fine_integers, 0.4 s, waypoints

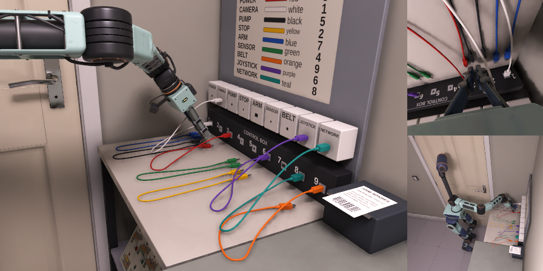R 724 206 46, 57 0 -82, -1 100 0, 8. Base. Camera 249 -744 405, 42 84 -33, 90 -44 1
72409,20583,4617,-141,25305,8,812,0,0,0

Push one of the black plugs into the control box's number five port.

72857,20586,3217,-160,25275,73,905,-1,6,2
